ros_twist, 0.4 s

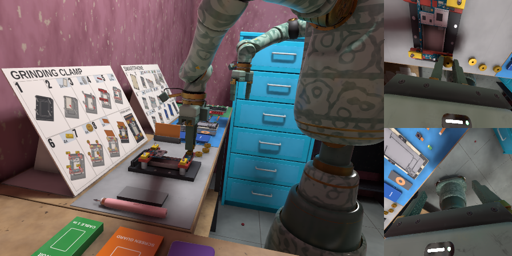R 446 -44 149, 0 0 -100, 0 -100 0, 110. L 271 450 68, 0 0 -100, 48 -88 0, 22. Base. Camera -208 950 310, 67 -70 -27, -71 -70 7

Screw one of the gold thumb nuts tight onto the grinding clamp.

right_twist: {linear: {x: 0.000, y: 0.000, z: 0.000}, angular: {x: 0.00, y: 0.00, z: 0.00}}
right_gripper: {position: 0.110}
left_twist: {linear: {x: 0.001, y: -0.001, z: -0.001}, angular: {x: 0.00, y: 0.00, z: -2.21}}
left_gripper: {position: 0.013}
cmd_vel: {linear: {x: 0.000, y: 0.000}, angular: {z: 0.000}}
